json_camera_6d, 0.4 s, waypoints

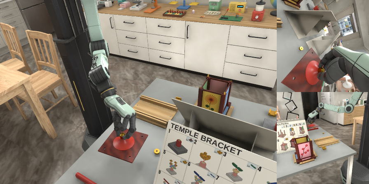R -65 174 865, -10 98 19, 89 17 -42, 15, tips 19 38 149, 32 72 151, 8 73 150, -13 52 68. Base. Camera 824, -11 -79 -60
{"arm": {"position": [-0.065, 0.174, 0.865], "rotation": [0.440, -0.125, 0.889, 0.893, 0.168, -0.418], "gripper": 0.015, "thumb": [0.019, 0.038, 0.149], "index": [0.032, 0.072, 0.151], "middle": [0.008, 0.073, 0.150], "ring": [-0.013, 0.052, 0.068]}, "base": [0.000, 0.000, 0.000]}

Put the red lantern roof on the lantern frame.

{"arm": {"position": [-0.015, 0.032, 0.870], "rotation": [0.486, -0.090, 0.869, 0.868, 0.167, -0.468], "gripper": 0.001, "thumb": [0.021, 0.057, 0.143], "index": [0.029, 0.060, 0.147], "middle": [0.008, 0.065, 0.146], "ring": [-0.013, 0.052, 0.068]}, "base": [0.000, 0.000, 0.000]}
